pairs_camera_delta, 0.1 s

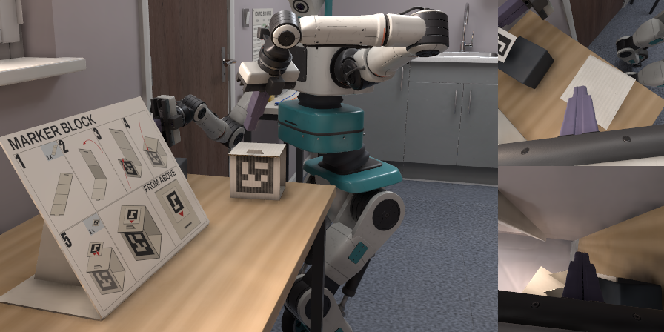R -299 -69 1474, -54 36 -76, 9 92 38, 0. L 3 -98 1376, -27 70 66, 87 -12 49, 0. Base. Camera 1244, 0 -97 -26

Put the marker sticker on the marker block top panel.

R: position x=+24 y=-1 z=-9 rotation rx=-3.5 ry=-3.3 rz=+2.7 | L: position x=+6 y=-6 z=+5 rotation rx=-1.0 ry=+0.6 rz=-0.4 | base forward=+0 left=+0 turn_left=+0.0
